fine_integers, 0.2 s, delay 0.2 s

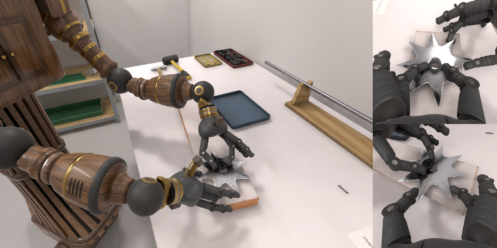R 760 38 55, 33 75 -57, 92 -40 2, 64, tips 0 -43 145, 23 88 140, 0 39 146, -23 88 140. L 773 118 67, 49 -57 -65, -79 -61 -6, 27, tips 0 24 145, 23 -90 138, 0 -21 146, -23 -91 138. Camera 873 -318 571, -35 70 -62, 91 41 -4
75981,3826,5525,-20135,-13362,-10626,6419,0,-4308,14495,2303,8751,13984,0,3881,14644,-2303,8750,13984,77332,11754,6690,23170,-11818,11003,2733,0,2410,14498,2303,-9041,13821,0,-2092,14646,-2303,-9126,13765

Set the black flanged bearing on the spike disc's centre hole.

75968,3752,5536,-20152,-13348,-10641,4931,0,-3873,14411,2303,8715,14005,0,3206,14568,-2303,8714,14005,77305,11593,6663,23155,-11850,10993,4737,0,3543,14490,2303,-9841,13321,0,-3088,14637,-2303,-9826,13265
